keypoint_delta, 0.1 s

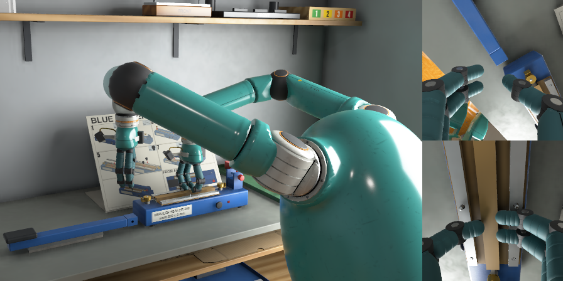R -47 511 1414, 2 100 -6, -53 6 85, 12, tips 0 -18 131, 12 11 132, -12 11 131. L -208 427 1258, 1 100 0, 7 0 100, 23, tips 0 21 145, 12 -19 147, -12 -19 147. Base. Camera 578, 1 24 97, 100 -2 0

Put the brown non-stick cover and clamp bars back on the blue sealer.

R500504500494501510506499490t500516489i500490495m500488493 L500500500500500504500500495t500500500i500500500m500500500
